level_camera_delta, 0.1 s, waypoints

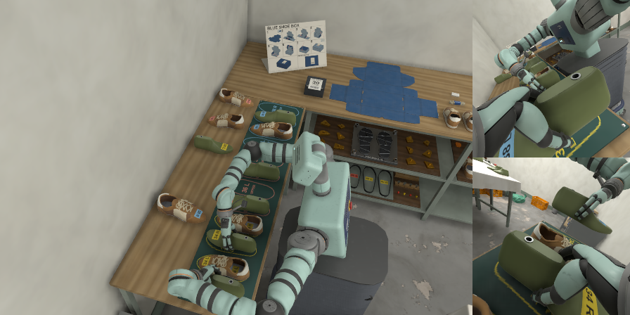R 1 1309 795, 33 94 -10, -29 0 -96, 53, tips 13 7 105, 18 72 105, 3 73 105. L -64 1232 575, 32 94 -10, -29 0 -96, 61, tips 13 -4 105, 17 -76 105, 2 -78 105. Base. Camera 1348, 1 72 70, 100 -1 0

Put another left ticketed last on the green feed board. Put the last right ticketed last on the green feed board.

R500515500500500500485t503536491i499476495m500487498 L500498500500500500486t503462492i500525498m501513499 B500501500
